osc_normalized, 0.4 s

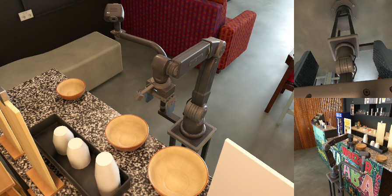R 242 -33 48, 0 0 -100, 0 -100 0, 94. Camera 797 400 705, -55 -50 -67, -67 74 0

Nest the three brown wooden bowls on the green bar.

[0.195, 0.111, 0.070, -0.123, -0.042, 0.234, 0.04]
